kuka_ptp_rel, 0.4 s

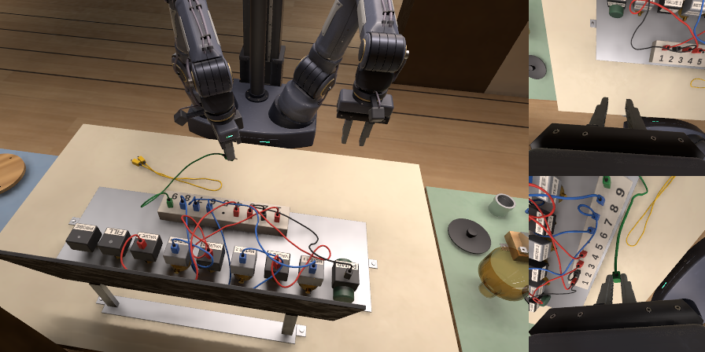R joints -50 36 -28 83 4 73 84, 446 1 182, -5 10 -99, -86 -50 -1, 13. L joints -33 9 -37 88 -14 84 -3, 416 300 249, -1 -1 -100, 0 -100 1, 31. Torso joints 476. Base. Camera 1043 158 797, -65 -7 -75, -14 99 3

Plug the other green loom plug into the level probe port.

R: PTP_REL {A1 -5.21, A2 0.63, A3 -4.89, A4 -11.97, A5 -18.92, A6 8.16, A7 -6.41}
R: GRIP(0.0)
